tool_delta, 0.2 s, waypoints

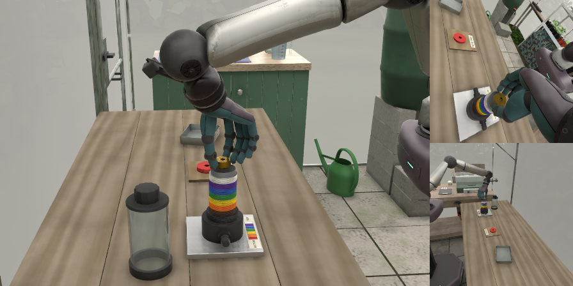R 12 332 823, -2 100 2, 62 0 78, 29, tips 15 25 124, 21 69 125, 4 68 125, -12 68 122, -28 72 110. Base. Camera 499, 0 35 94, 100 0 0

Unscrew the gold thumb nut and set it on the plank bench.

R499500502500497518494t500500500i500496500m500495500r500495500l500495500 B500500500
